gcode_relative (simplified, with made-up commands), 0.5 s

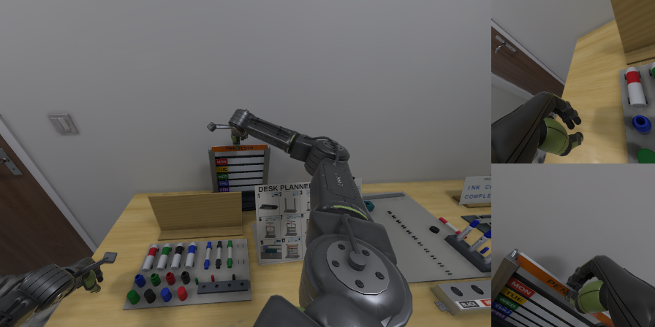R 545 -628 317, 13 -20 -97, 66 -71 23, 0, tips 15 42 124, 23 54 125, 7 54 126, -10 43 56, -22 42 51. L 599 -9 77, -1 0 -100, -96 26 1, 11, tips 15 -34 125, 24 -60 125, 6 -60 126, -10 -40 66, -21 -39 60. Base. Head -53 32. Camera 78 -75 675, 51 -68 -53, -80 -60 0

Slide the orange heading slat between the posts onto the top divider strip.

T1 G91 G1 X2.6 Y-1.3 Z-7.3 A5.9 B5.1 C0.3 S0.0
